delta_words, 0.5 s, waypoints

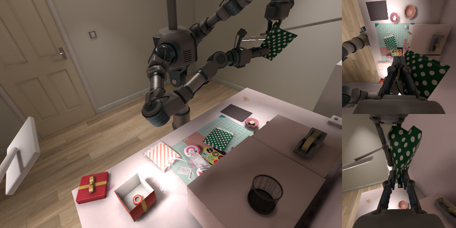R 371 255 744, 95 -3 30, 30 1 -95, 17. L 404 225 772, 0 100 0, 57 0 -82, 2. Base. Camera 817, -5 60 80, 100 9 0

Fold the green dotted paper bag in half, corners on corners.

R left 1 up 29 near 1 tipaway 0 open 12 L right 0 cw 3 close 2 B500500500
